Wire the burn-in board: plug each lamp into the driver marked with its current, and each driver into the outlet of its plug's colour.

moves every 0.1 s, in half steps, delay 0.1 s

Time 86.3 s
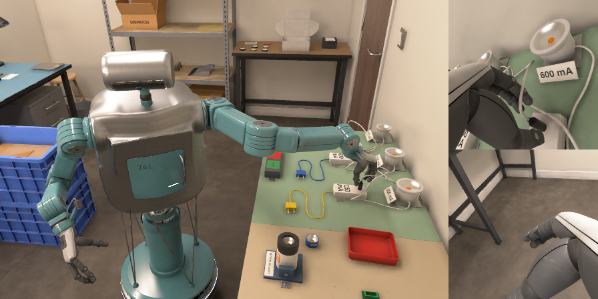C530 R399709446573568509488526404096t515488623i521606624m504606625e340688531 L619679503500600500415501448040t515480625i524425625m507426625e527620476

Li500501500
hold
L500498500
Lm500501500
L500494500
L498488500
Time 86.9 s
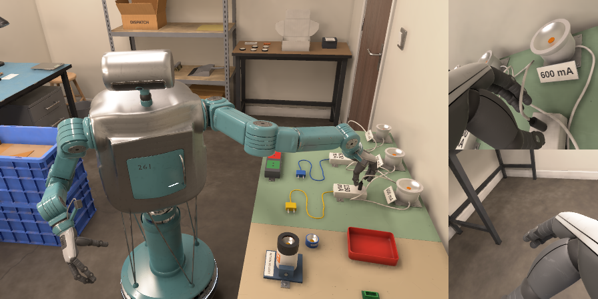C530 R399709446573568509488526404096t515488623i521606624m504606625e341688531 L619679503500600500415501448039t515480624i524426625m507426625e527620476

L496478502
L494466501
L484456502
L469452505e472458495
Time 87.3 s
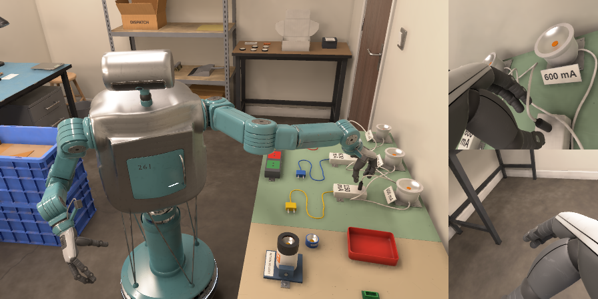C530 R399709446573568509488526404096t515488623i521606624m504606625e341688531 L618673503500600500415501448039t515480624i524426625m507427625e525617476

L453444507e460432498
L441430510e449410505
Re500500502 L443430510e447410510
L455444507e454430513
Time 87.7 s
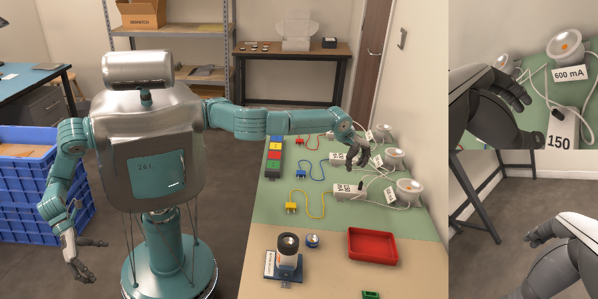C530 R399709446573568510488526404096t515488623i521606624m504606625e341688531 L608660505501600500415501448039t515480624i524426625m507427625e515600477

L473466505e471456511
L488486501
hold
L500500500
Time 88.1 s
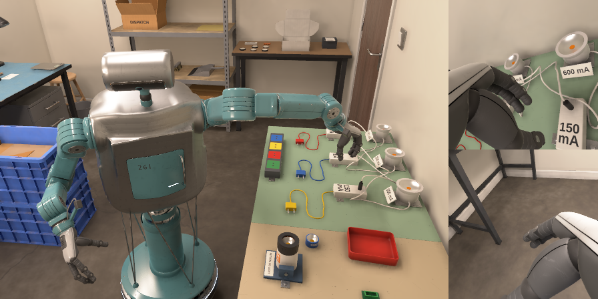C530 R399709446573568509488526404096t515488623i521606624m504606625e341688531 L603654506501600500415501448039t515480624i524426625m507427625e511595478

hold
hold
B497499506
B492497516
B487495528
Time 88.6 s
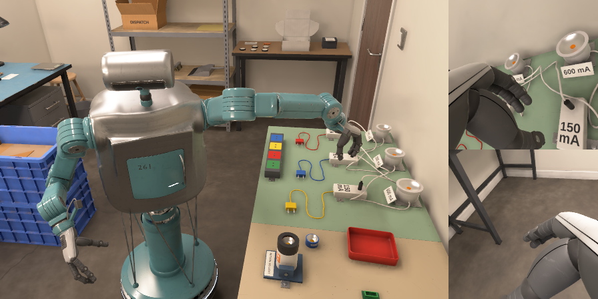C530 R400709446573568511489526404096t515488623i521606624m504606625e340688530 L603654508500600501415501447039t515480624i524426625m507427625e512595481

B481493539
B477490549
L500500502 B473488557
B469487565
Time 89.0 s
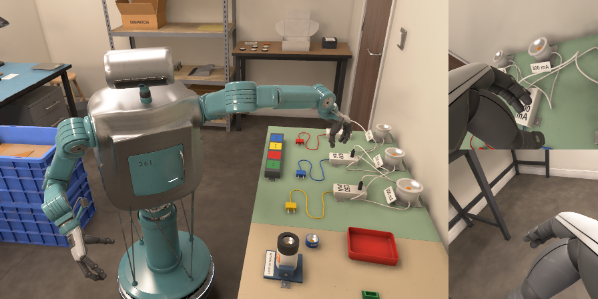C530 R407709450571568520502526404096t515488623i521606624m504606625e336688526 L600654538500600501423501437039t515480624i524426625m507427625e513595501

B466486571
B465485575
B464484577
B464484578
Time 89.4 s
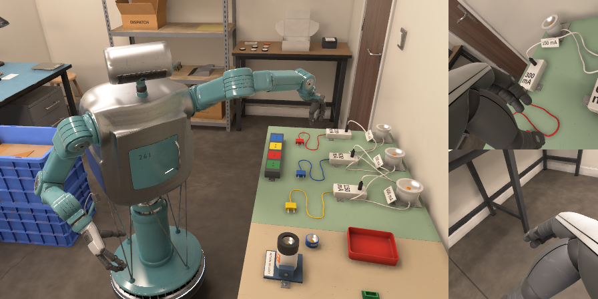C530 R418709460565568535523526406096t515488623i521606624m504606625e332688518 L587654588500600500438500421039t515480624i524426625m507427625e510595534

B464484577
B465485574
B468486569
B471487563
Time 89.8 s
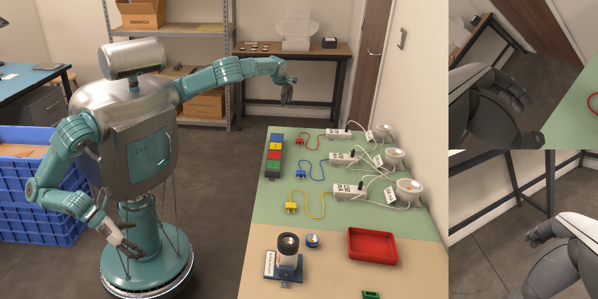C530 R426709472555568549543526414096t515488623i521606624m504606625e330688509 L562654635500600500458500409039t515480624i524426625m507427625e500595565

B474489555
B478491546
B483493536
B488495526
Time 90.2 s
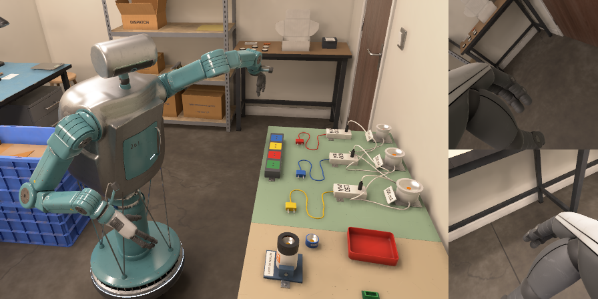C530 R430709481547568557557526422096t515488623i521606624m504606625e330688503 L539654664500600500473500404039t515480624i524426625m507427625e490595583

B493498514
hold
hold
hold
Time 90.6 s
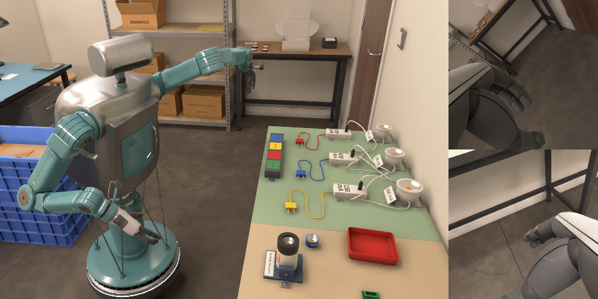C530 R431709484545568558559526424096t515488623i521606624m504606625e330688503 L533654670500600500476500403039t515480624i524426625m507427625e488595586

hold
hold
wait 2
Lt500503501i499496502m499503499
Lt500512502i497486503m498516489
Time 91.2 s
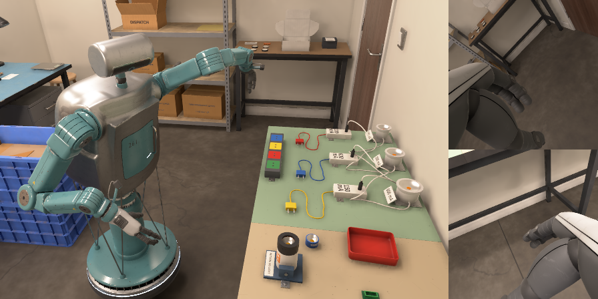C530 R431709483545568558559526424096t515488623i521606624m504606625e330688503 L533654670500600501476501403039t515480624i524426625m507427625e488595586

Lt500523501i495476501m499527471
Lt501527498i493475497m500524461
Lt501520497i494483496m501514466
Lt500511497m501504481
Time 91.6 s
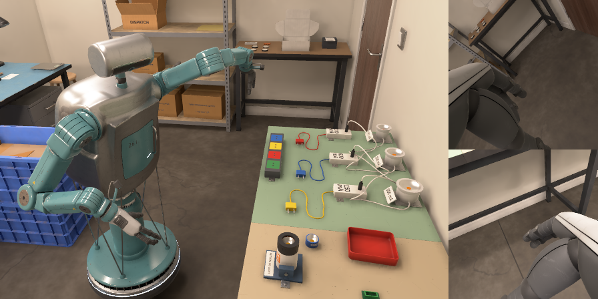C530 R431709483545568558559526424096t515488623i521606624m504606625e330688503 L533654670500600501476501403063t515505625i518399626m506455591e488595586

Lm500502492
Lm500500494
hold
hold
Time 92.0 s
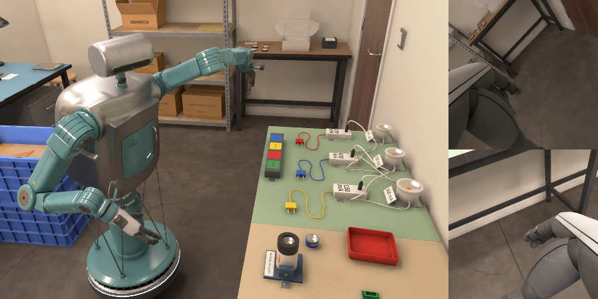C530 R431709483545568558559526424096t515488623i521606624m504606625e330688503 L533654670500600501476501403071t515512623i516396624m506457576e488595586

L500500502
L502498504498498498500
L505498511498496496500e510512505
L508496517499494492500e514520505
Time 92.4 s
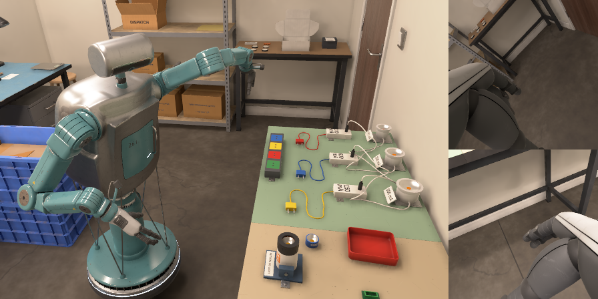C530 R431709483545568558559526424096t515488623i521606624m504606625e330688503 L533654671501600500477500403071t515512623i516396624m506456575e489596587

L512496521497494490500e517526508
L515492526497494486500e521526514
L519486532498496484500e522532518
L524478537498496480500e524536521
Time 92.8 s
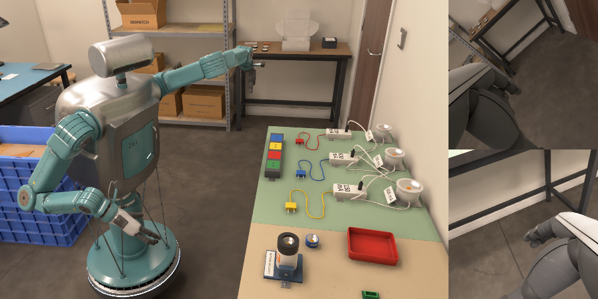C530 R431709483545568558559526424096t515488623i521606624m504606625e330688503 L536653675509600499481500402071t515512623i516396624m506456575e493601589

L532472538501500476500e528546525
L540464536505504474500e527552527
L547456535509510475500e527558531
L555446530513518473500e525562533
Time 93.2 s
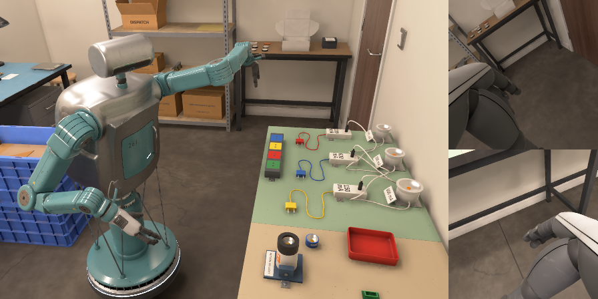C530 R431709483545568558559526424096t515488623i521606624m504606625e330688503 L544646683525597499481504402071t515512623i516396624m506456575e498612595

L562438521517526474500e522564537
L568434505521534476500e518566538
L572434487524542478500e514568540
L576438468528550483500e510570539
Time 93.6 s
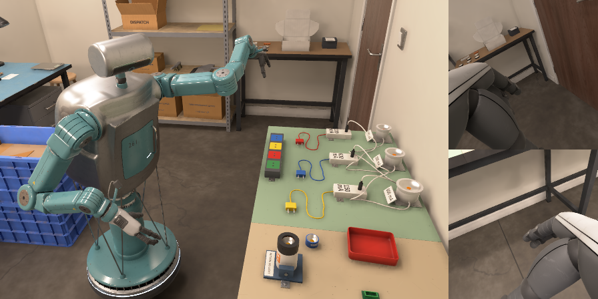C530 R431709483545568558559526424096t515488623i521606624m504606625e330687503 L558633686542591504464521409071t515512623i516396624m506456575e502625603

L578448446531556489500e507570545
L576464424533562495500e503570547
L572482405530566499500e497566546
L568504393524566503500e495560548
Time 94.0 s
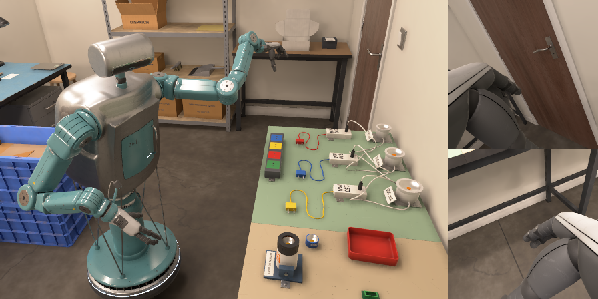C530 R431709483545568558559526424096t515488623i521606624m504606625e330688503 L573623674548587506433541438071t515512623i516396624m506456575e503639612

L560524386514562505500e491552547
L550542385499556508500e491546547
L538554389489548511500e489538545
L523564396482542516500e489534543
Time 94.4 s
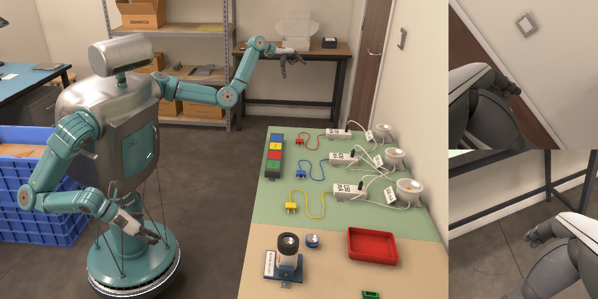C530 R431709484545568558559526424096t515488623i521606624m504606625e330688503 L585629650543590493412540474071t515512623i516396624m506456575e501649622

L510570407480538520500e488528539
L498574419477532524500e488524537
L491574433479528526500e488520535
L484570444481522526500e491516531
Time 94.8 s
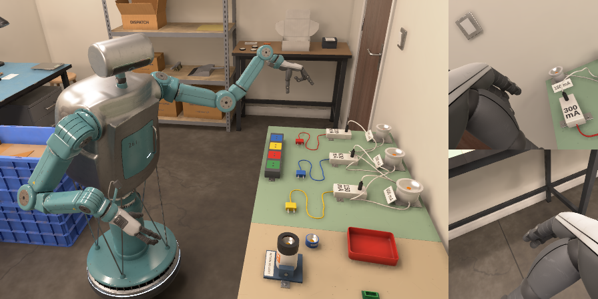C530 R431709483545568558559526424096t515488623i521606624m504606625e330688503 L585645631524593472403523494071t515512623i516396624m506456575e499654630

L481562456483518524500e489514527
L480552466486514523500e492510521
L483542474488510519500e494508517
L486532480490508515500e495506514
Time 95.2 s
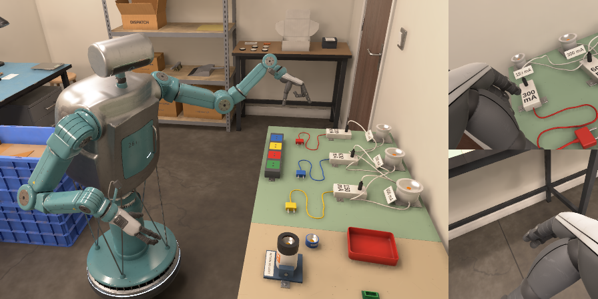C530 R431709484545568558559526424096t515488623i521606624m504606625e330688503 L580657621504592461400506504071t515512623i516396624m506456575e497657634

L489520489495504510500e497502510
L494510495497502506500
hold
hold
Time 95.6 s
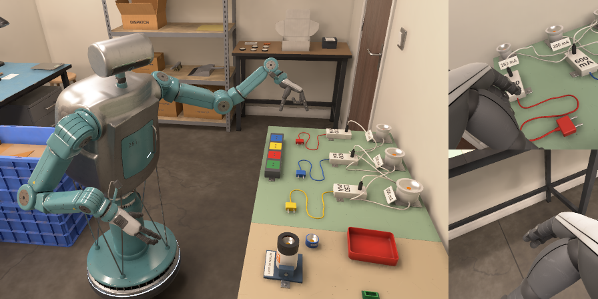C530 R431709484545568558559526424096t515488623i521606624m504606625e330687503 L578661619497591458400500507071t515512623i516396624m506456575e496657635

hold
hold
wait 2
L504512496494500499500t500489501i499506501
L511526495488500501500t500484501i499512501
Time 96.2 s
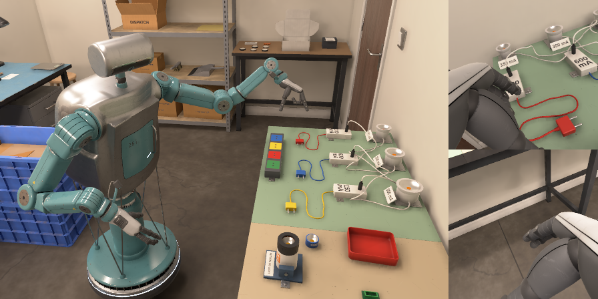C530 R431709483545568558559526424096t515488623i521606624m504606625e330687503 L579661619497590457400500507068t515510623i515398625m506456575e496657635

L515536494480500502500t500484501i500512501
L515536494474500501500t500494500
L515538496470500501500t500496500i500497499
L514540497470500501500t500492500i500502500m500500498
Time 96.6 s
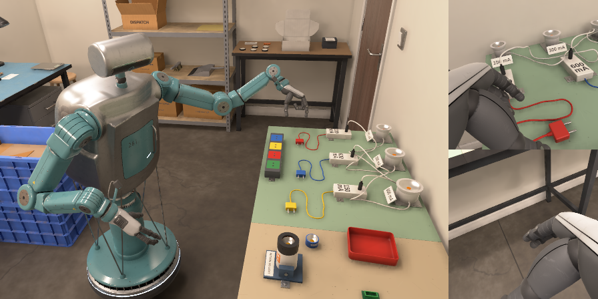C530 R431709483545568558559526424096t515488623i521606624m504606625e330688503 L582668617496581442400500507048t515496624i515409626m506456575e496659635

L515550496474500501500t500498500m500500499
L515560492478500502500i500504500
L513556491i500503499m500500501
L509542495496498500500t500497500i500501500m501500500
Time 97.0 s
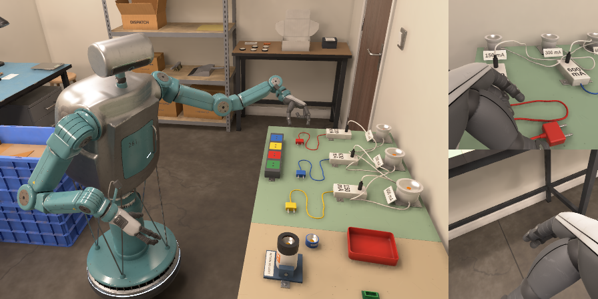C530 R431709484545568558559526424096t515488623i521606624m504606625e330688503 L585679615495571430400500508044t515493624i515412626m506456574e495660634

L504522498t500501500i500501500m500500501
L502508498500500500500t500501500
hold
hold
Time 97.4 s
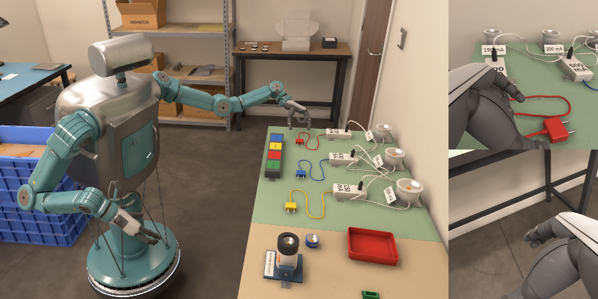C530 R431709483545568558559526424096t515488623i521606624m504606625e330687503 L585682615495571429400500507044t515494624i515413626m506457575e495660634

hold
L498512480500506500500t500495500i500504500
L496526459500512500500
L497536451500514500500t500495500i500504500
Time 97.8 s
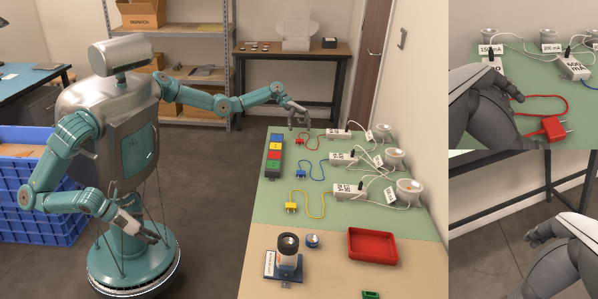C530 R431709484545568558559526424096t515488623i521606624m504606625e330688503 L585684611492571430401500511040t515491624i515415626m506456575e496660633

L498536458500514500500t500496500i500504500
L497530468500510500500t500496500i500505500
L498524478500506500500i500505500
L499518488t500496500i500505500
